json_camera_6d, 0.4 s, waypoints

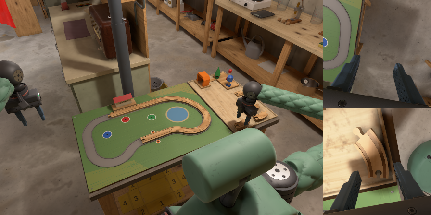R 450 66 1231, 2 73 68, 39 62 -68, 54. L -491 46 847, 2 73 68, -91 30 -30, 54. Base. Camera 965, -2 -73 -68
{"right": {"position": [0.450, 0.066, 1.231], "rotation": [0.919, -0.278, 0.279, 0.393, 0.621, -0.678], "gripper": 0.054}, "left": {"position": [-0.491, 0.046, 0.847], "rotation": [0.422, 0.612, -0.669, -0.907, 0.298, -0.298], "gripper": 0.054}, "base": [0.000, 0.000, 0.000]}

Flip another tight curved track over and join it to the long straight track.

{"right": {"position": [0.452, 0.073, 1.238], "rotation": [0.920, -0.280, 0.276, 0.392, 0.622, -0.678], "gripper": 0.054}, "left": {"position": [-0.491, 0.046, 0.847], "rotation": [0.432, 0.608, -0.666, -0.901, 0.307, -0.305], "gripper": 0.054}, "base": [0.000, 0.000, -0.001]}
